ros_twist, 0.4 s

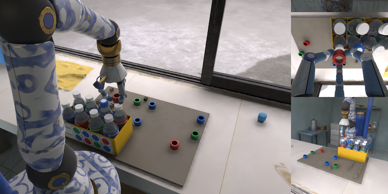R 381 138 223, 0 0 -100, 23 97 0, 31, tips 0 -24 146, 20 11 146, -21 12 146. Base. Camera -18 -388 748, 56 54 -63, 67 -74 -3

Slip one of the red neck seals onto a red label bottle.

twist: {linear: {x: 0.000, y: 0.002, z: -0.064}, angular: {x: 0.00, y: 0.00, z: 0.00}}
gripper: {position: 0.016}
thumb: {thumb_x: 0.000, thumb_y: 0.000, thumb_z: 0.000}
index: {index_x: 0.000, index_y: 0.000, index_z: 0.000}
middle: {middle_x: 0.000, middle_y: 0.000, middle_z: 0.000}
cmd_vel: {linear: {x: 0.000, y: 0.000}, angular: {z: 0.000}}
